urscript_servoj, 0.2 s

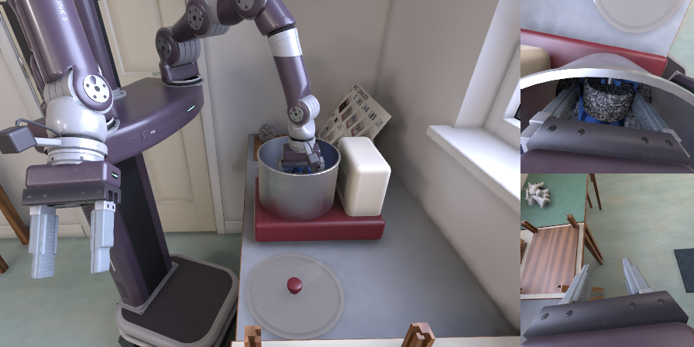R joints 36 -19 59 115 -128 25 -29, 310 -463 349, 31 -63 -71, -90 -44 0, 56. L joints -16 60 2 96 0 21 126, 472 73 150, 1 0 -100, -94 -34 -1, 94. Torso joints 774. Base. Camera 613 -611 628, -30 79 -53, 94 34 -2
servoj([0.6314, -0.3327, 1.0305, 2.0014, -2.2326, 0.4326, -0.5026]) # right
rq_move(104) # right
servoj([-0.2741, 1.0427, 0.0382, 1.6841, -0.0032, 0.3684, 2.1907]) # left
rq_move(0) # left
set_torso([0.774])
set_base([0.000, 0.000, 0.0000])

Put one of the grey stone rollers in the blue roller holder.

servoj([0.6312, -0.3320, 1.0298, 2.0013, -2.2318, 0.4325, -0.5033]) # right
servoj([-0.2729, 1.0431, 0.0389, 1.6845, 0.0029, 0.3665, 2.1847]) # left
